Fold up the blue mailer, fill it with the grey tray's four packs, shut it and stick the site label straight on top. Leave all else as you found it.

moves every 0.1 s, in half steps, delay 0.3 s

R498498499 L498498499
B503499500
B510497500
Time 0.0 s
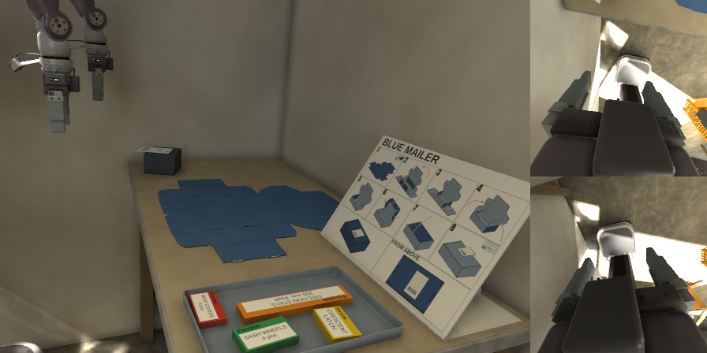C517 R376555491501600500534500406094e353436469 L368547571500600500533500406094e329436549

R501500498 B520493501
B530489502
B539486502
B547484502
B554482503
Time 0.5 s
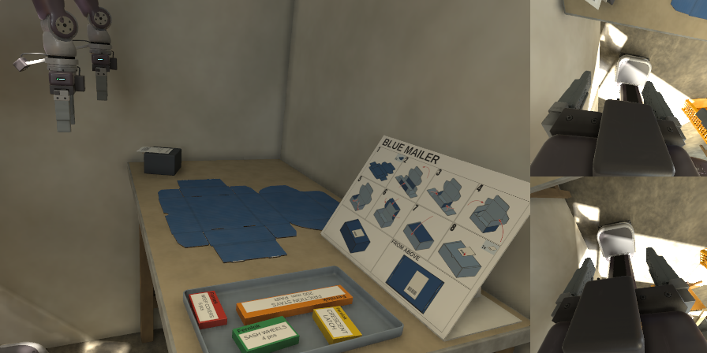C517 R383555491501600500534500406094e361437470 L375546572500600500534500406094e337436549

B559481503
B561480503
B562479503
B562479503
B560480503
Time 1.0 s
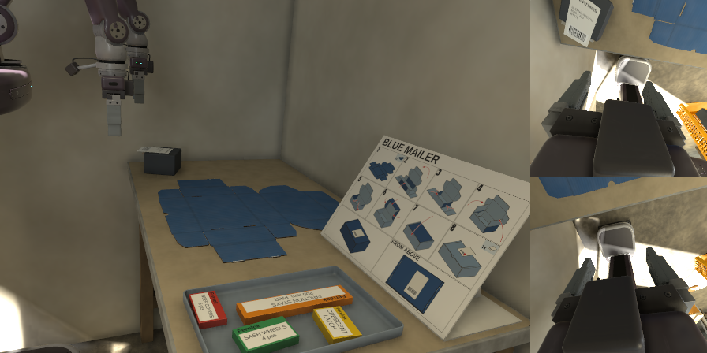C517 R415555493500600500535500406094e392437471 L405547573500600500535500406094e367436551

B556481503
B551483502
B543485502
B534488502
B525491501
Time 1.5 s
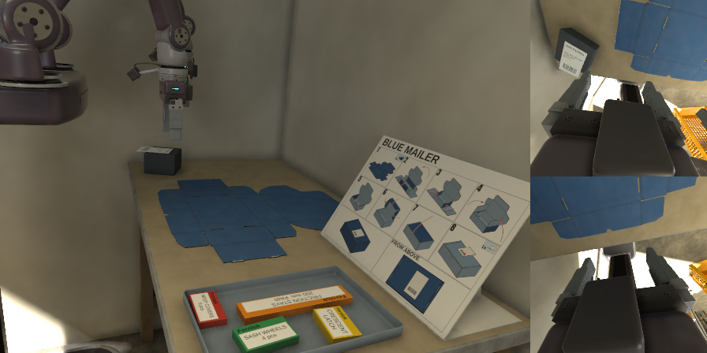C517 R448556495500600500536500407094e424436473 L438547575499600500536501407094e398436552

B515495501
hold
hold
hold
hold
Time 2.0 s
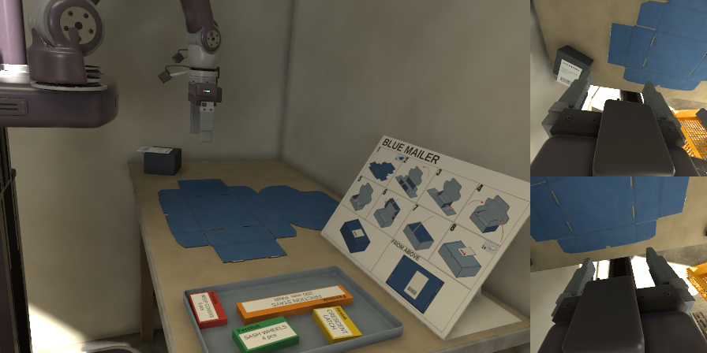C517 R460555496500600500536500407094e436436473 L449547576499600500536501407094e410435552

hold
L504500497
hold
hold
R496498498
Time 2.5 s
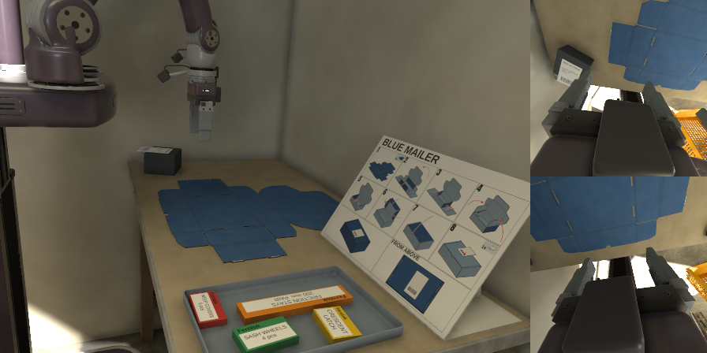C517 R460556496500600500536500407094e437437474 L449547576499600500536500407094e410436553

R498506499e502508501 L498504499e502508501
R501520498e502522501 L501520498e502522501
R499536497e502536501 L501536498e502538501
R498546499e504546502 L498546499e504546502
R498550499e504548505 L496550498e504546502
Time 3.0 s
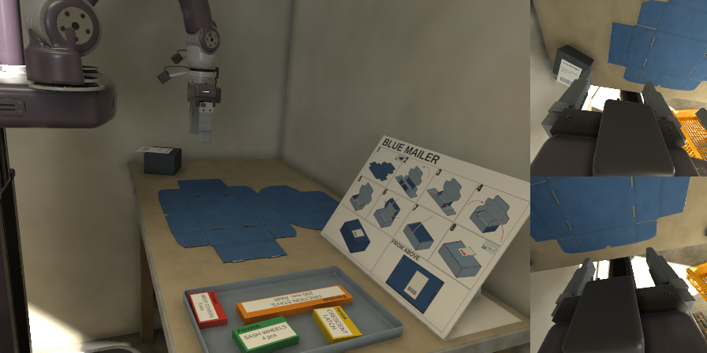C517 R460559496500600500536500407094e437439474 L449550576499600500536500407094e411438553

R498544499e504546502 L496546498e504544502
R497534496e497538496 L499534497e498538499
R497518496e493524492 L499516497e493526496
hold
R498498499
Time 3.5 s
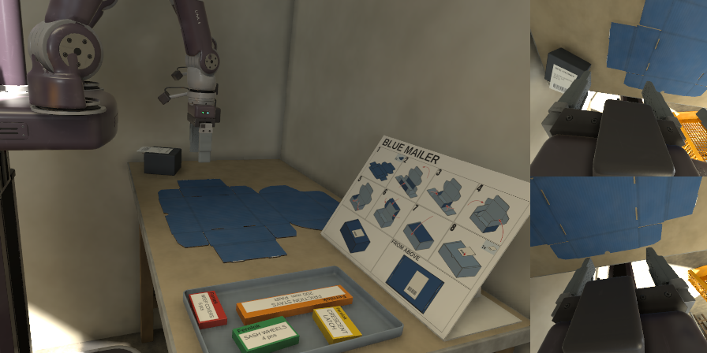C517 R460570496500600500536500407094e437450474 L449561576499600500536500407094e411449553

hold
hold
R512522508500500500492 L521528502500500500482
R524546519500500500482 L546556506500500500460
R536562527 L563576510500500500472
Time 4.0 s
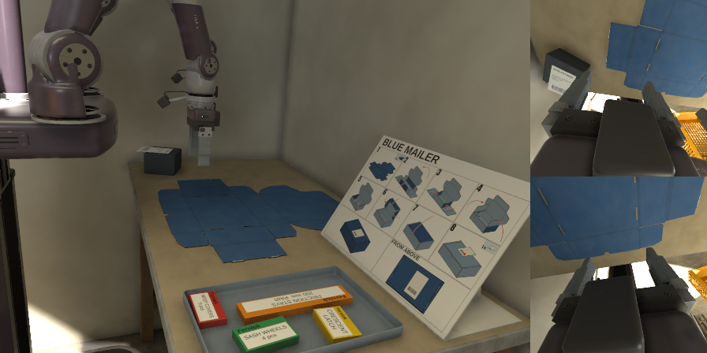C517 R460571496501600500536500407090e437452474 L449562576500600500536500407093e410451553

R538568531500500500490 L569582511500500500475
R538574531 L570586509
R537574528501500498494 L568586508502502496481
R531572523 L565586509
R524570519 L559588508499500497492
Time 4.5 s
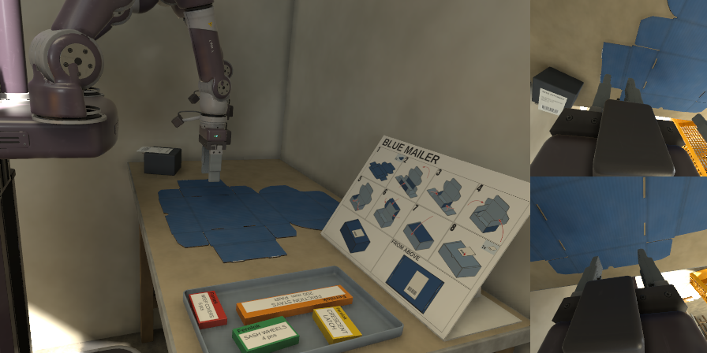C517 R470589504500600499537499407060e448466484 L467584579498600500536500407014e427469558

R516566513 L544586507
R508560506 L529578506502500496500
R504550502 L512566504
R500538500503500499497 L502552501
R498524499 L500534500
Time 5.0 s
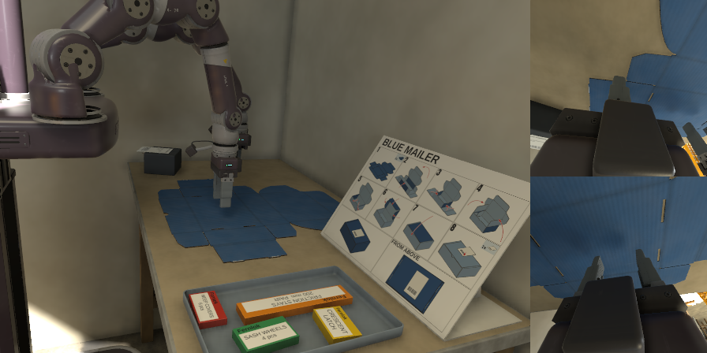C517 R475607508500600499536499407060e455484490 L479606581499600500535500406000e439493561

R499514497 L500518500
R499512497 L498510499
R499512497 L498508499
R499516497 L498508499
R499520497 L498510499
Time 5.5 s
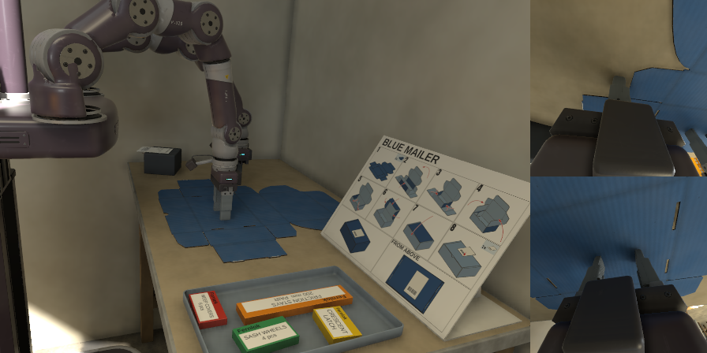C517 R475611508500600500536500407057e457489491 L479613581500600500535500406000e440501562

hold
hold
L501506489
L504500479
L506500479
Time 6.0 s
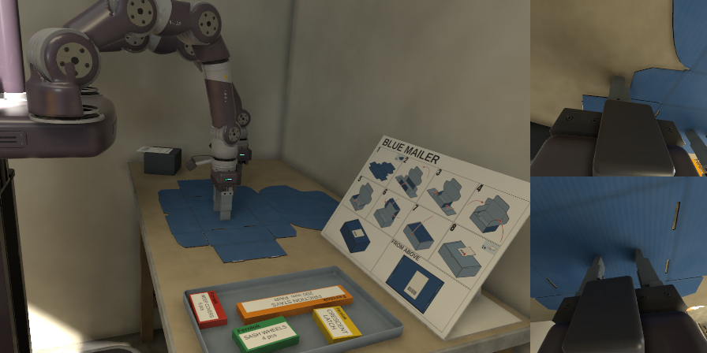C517 R475611508501600500536500407057e457490491 L479613581500600500535500406000e440501562

L507498486
L505498489
L505494491
L505482491
L505468489
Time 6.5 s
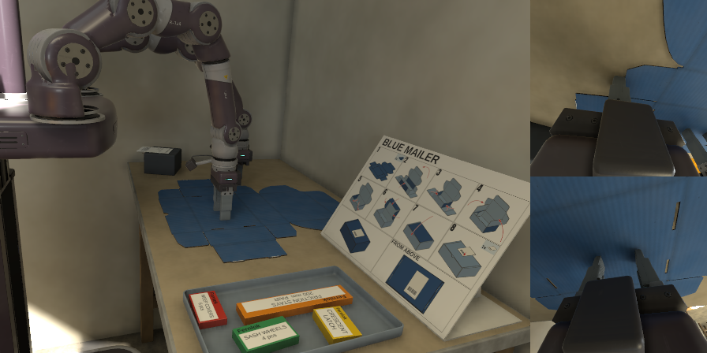C517 R475611508500600500536500407057e457490491 L480613578500600501536501407000e441501560

L507454481
L510446471
L516446461
L520456447497500501500
L527482426
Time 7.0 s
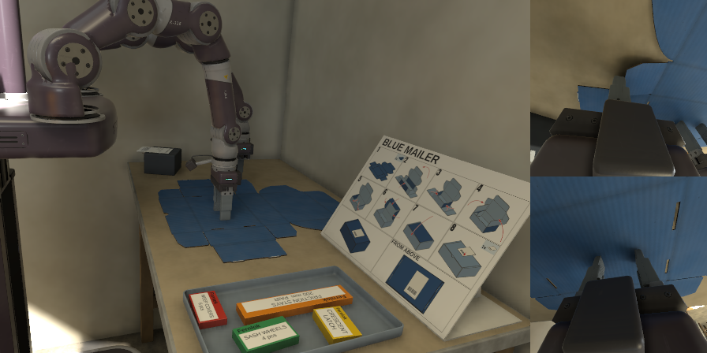C517 R475611508500600500536500407057e457490491 L481604575500600501536501407000e440493557

L533510409
L535532414
R499520497 L529544425
L519550445
L513546466
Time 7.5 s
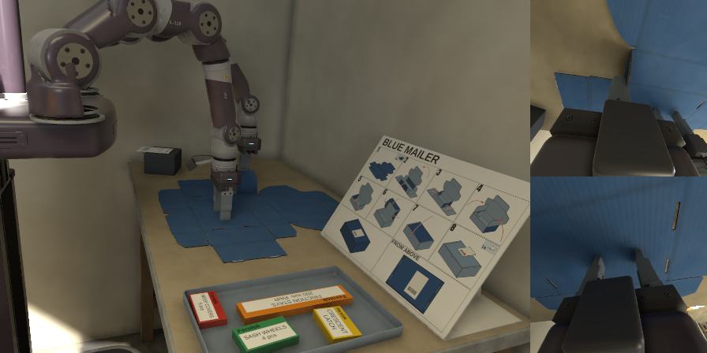C517 R475611508500600500536500407057e457490491 L488601557499600501536501407000e443492546

L506532483
L504520493
hold
L499500502
L495474513
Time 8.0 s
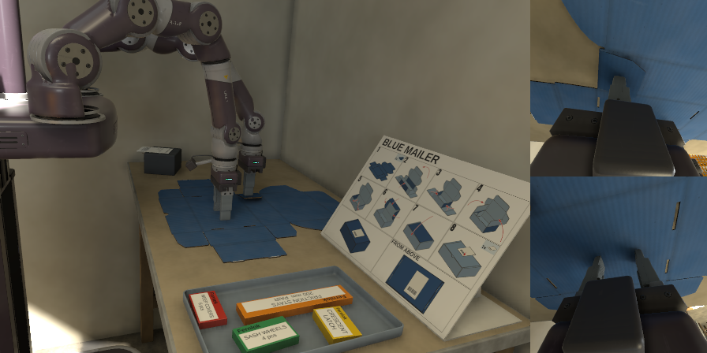C517 R475611508500600500536500407057e457490491 L491611549500600500536500407000e447501541

L489446530
L481444555
L468460571
L439478554
L409490525
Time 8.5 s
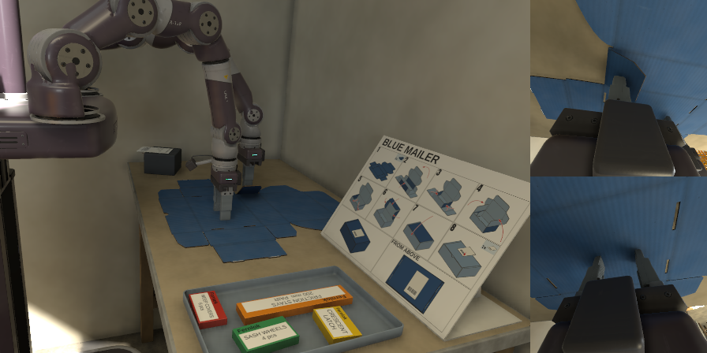C517 R475611508500600500536500407057e457490491 L489603555500600500536500407000e444493545

L393498508
L389502502
L390508500
L390510500
L390512500
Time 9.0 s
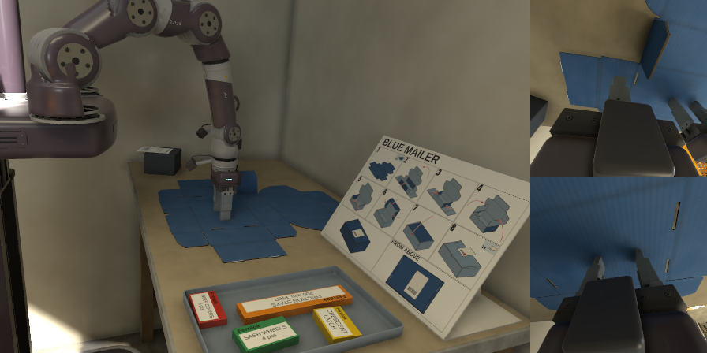C517 R475611508500600500536500407057e457490491 L463600562501600500536499407000e435481552

L392514496
L397520495
L407526493502500501500
L429534493
L453538491
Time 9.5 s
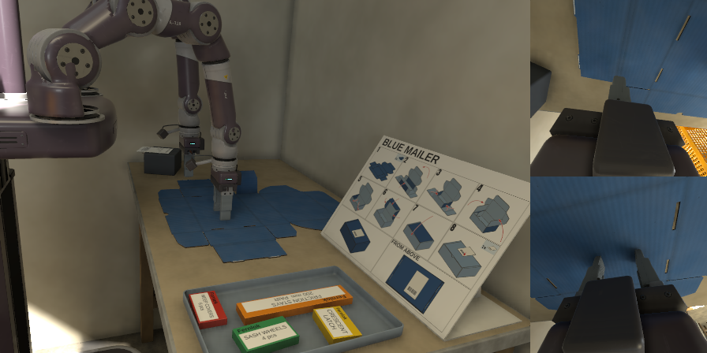C517 R475611508500600500536500407057e457490491 L434605561500600500536500407000e428478556

L476530494
L495518497
L501510498
L503508499
hold
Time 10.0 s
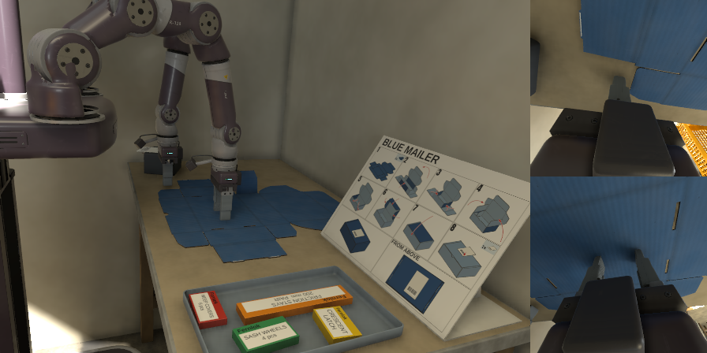C517 R475611508500600500536500407057e457490491 L425612560500600500536500407000e427485560

hold
L500500500
hold
hold
L503500499
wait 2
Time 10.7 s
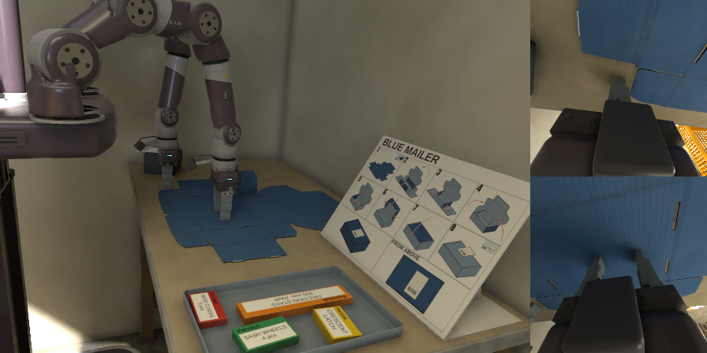C517 R475611508500600500536500407057e457490491 L425613560500600500536500407000e428486560

L503500499
hold
L503500499
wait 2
L507500486
L513500475
L511500479
L506498488
L505498491
L505496491
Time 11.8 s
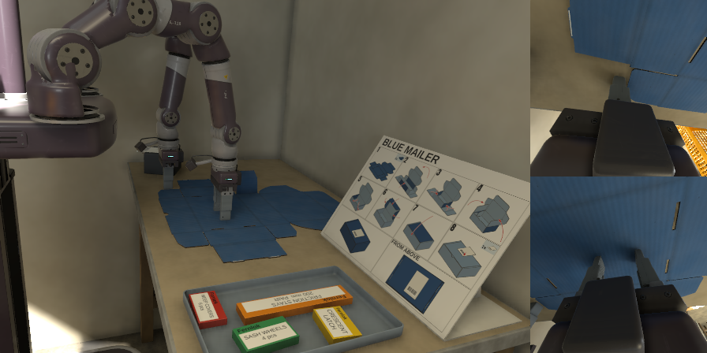C517 R475611508500600500536500407057e457490491 L427613557500600500536500407000e430486556

L505484489
L506470488
L509456482
L511446474
L517448462
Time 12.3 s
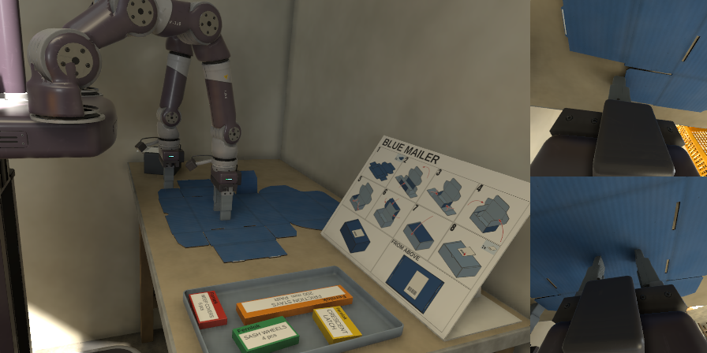C517 R475611508501600500537500407056e457490491 L427611555500600501536501407000e429483554

L521458450
L528484431
L535512414
R499520497499502502500e501516503 L534530416e536530426
Re501520503 L530542428e535542437
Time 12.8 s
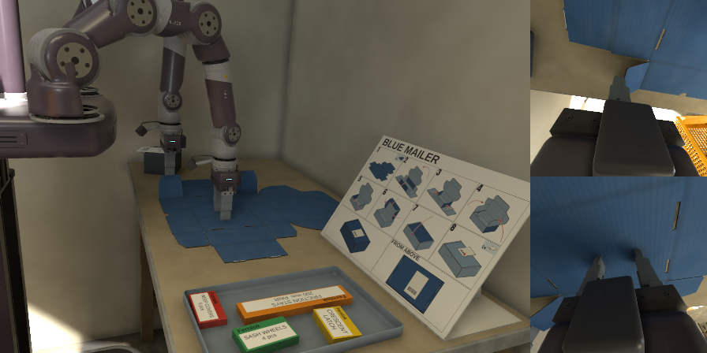C517 R475611508501600500537500407056e457490491 L431597547500600501536501407000e427471542

L523548447e528548454
L515546467
L508534484
L505520494
L504508497
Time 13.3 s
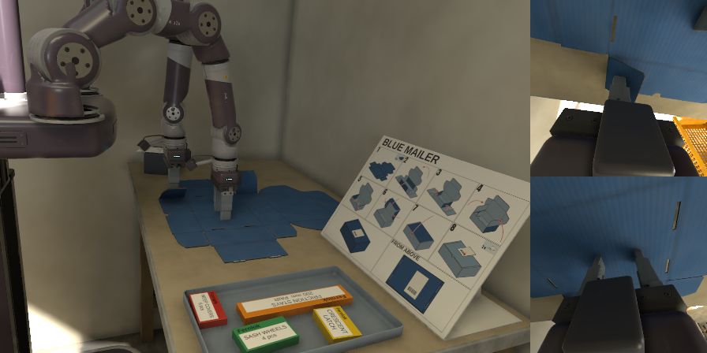C517 R475611508500600500537500407056e457490491 L438609527500600501536501407000e436482526

R499518497 L502500501
R498508499 L497474514
R498496499 L491446531
R498482499 L479446554
R503468495500500500484 L474460572
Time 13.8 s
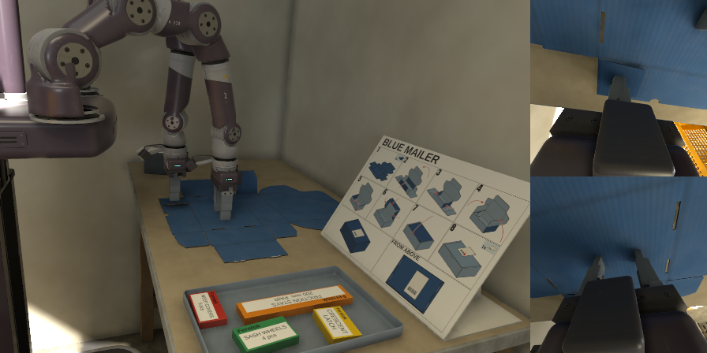C517 R475611508500600500537500407056e457490491 L438609528500600500536500407000e435482527

R526462471 L507480569
R555466445500500500485 L549494554500500500510
R573472432 L575504534501500503507
R581478429500500500490 L581506517500500500507
R586486434 L576506492
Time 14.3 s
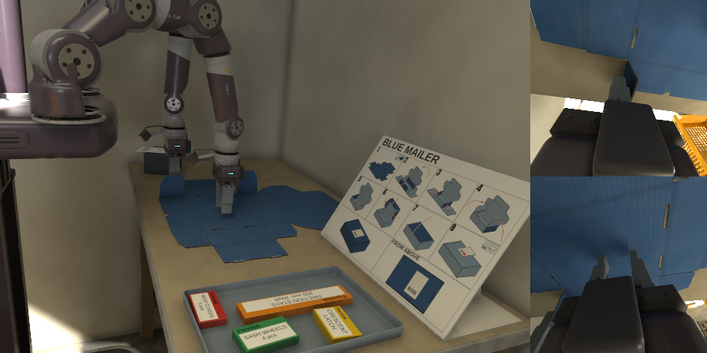C517 R479605504500600500536500407028e459484485 L438600543501600500536500407000e431473541

R587492439498500499491 L568508463501500498516
R589498440 L557512442
R591502441498500499492 L548518432500500500515
R585512444 L539526432
R574524452 L528530440498500499511
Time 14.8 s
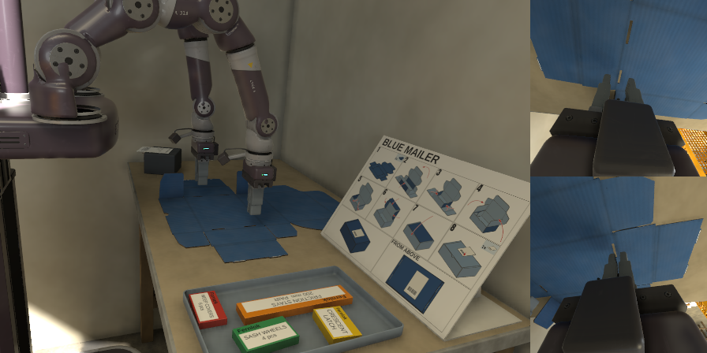C517 R502601487499600500536500407007e470486471 L458602541500600500536500407032e437479536

R550538467501500498500 L520530452499500497500
R529546483 L514526464
R511534492499500497500 L506520480
R501518498 L499514493
R497510501 L497510501
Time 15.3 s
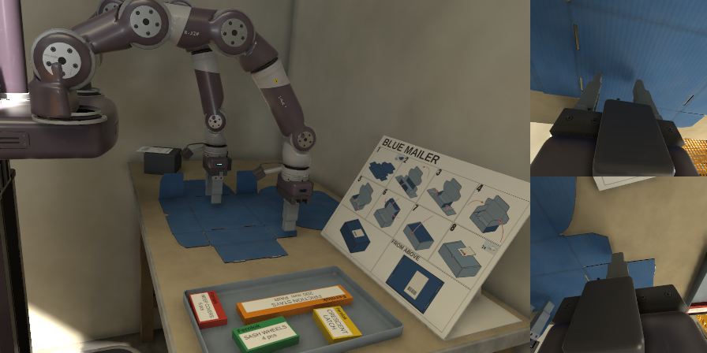C517 R520607475499600501536501407000e478499463 L467610526499600501536501407058e441488525

R497508501 L496510503
L497510501
R499502502 L497514501
L497516501
hold
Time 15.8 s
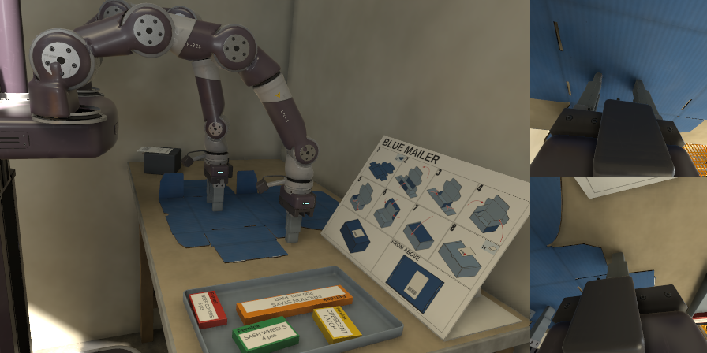C517 R521612475500600500536500407000e478502463 L468612524500600500535500407058e442490525

hold
R496500512
R492500520
R493500519
R494500512
